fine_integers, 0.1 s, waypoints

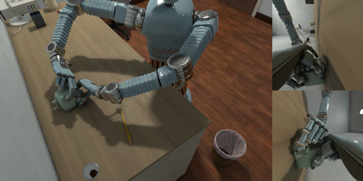R 552 -425 828, 73 -20 -65, 45 86 24, 64, tips 16 44 128, 25 124 128, 6 124 128, -10 64 57, -22 62 51. L 514 -392 776, 51 -63 -59, 73 68 -9, 47, tips 16 -40 127, 16 -138 127, 7 -69 81, -10 -62 71, -21 -61 62. Camera 1003 56 1487, -62 -18 -77, -21 98 -6
55246,-42504,82821,6639,21782,322,6394,1589,4358,12814,2527,12370,12822,611,12434,12837,-1007,6443,5736,-2221,6233,5109,51447,-39163,77601,8586,20956,-5500,4686,1638,-4010,12740,1635,-13781,12736,669,-6909,8113,-961,-6206,7077,-2079,-6084,6223

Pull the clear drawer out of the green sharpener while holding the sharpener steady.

55253,-42518,82864,6714,21765,265,4812,1632,6085,12835,2463,10684,12632,662,10816,12542,-960,6409,5803,-2163,6230,5096,51639,-39268,77509,8681,21254,-5716,4684,1599,-3991,12796,1653,-13848,12793,676,-6898,8089,-997,-6220,7091,-1991,-6046,6210
